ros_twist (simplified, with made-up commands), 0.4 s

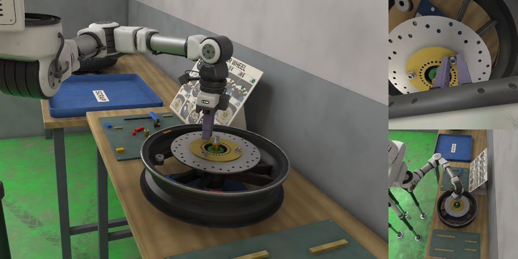R 660 8 139, 0 0 -100, 65 76 0, 14. Base. Camera 249 -801 541, 38 83 -40, 92 -38 8

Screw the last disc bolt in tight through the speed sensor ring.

twist: {linear: {x: -0.001, y: 0.000, z: -0.001}, angular: {x: 0.00, y: -0.01, z: 1.04}}
gripper: {position: 0.021}
cmd_vel: {linear: {x: 0.000, y: 0.000}, angular: {z: 0.000}}
